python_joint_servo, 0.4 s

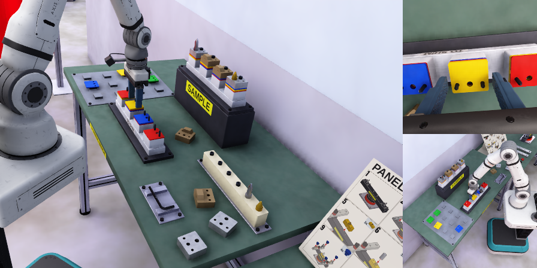R joints 7 22 129 -1 29 27, 454 -47 91, 0 0 -100, 55 84 -1, 62. Torso joints 556. Base. Camera -458 -724 691, 77 35 -53, 48 -87 13
arm.servo_j([0.116, 0.380, 2.254, -0.009, 0.510, 0.470])
arm.gripper.move(0.062)
torso.move(0.556)
base.move(0.000, 0.000, 0.000)

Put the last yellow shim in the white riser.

arm.servo_j([0.044, 0.353, 2.155, -0.008, 0.636, 0.533])
arm.gripper.move(0.065)
base.move(0.000, 0.000, -0.001)
